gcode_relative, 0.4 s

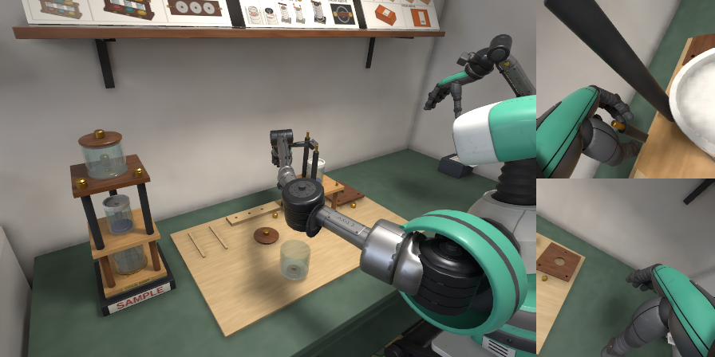R 438 -340 414, 0 0 -100, 98 -18 0, 96, tips 15 -12 123, 21 106 124, 4 106 125, -13 107 122, -28 104 102. L 740 55 150, 6 -5 -100, -78 62 -7, 30, tips 15 -25 124, 24 -69 125, 7 -69 125, -10 -40 66, -21 -39 60. Base. Camera -79 665 660, 74 -48 -46, -54 -84 2

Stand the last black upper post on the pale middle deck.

T2 G91 G1 X0.0 Y0.0 Z0.0 A0.0 B0.0 C0.0 S16.5
T2 M100 (thumb) 0.0 -7.4 0.0
T2 M100 (index) 0.0 8.4 0.1
T2 M100 (middle) 0.0 7.4 0.1
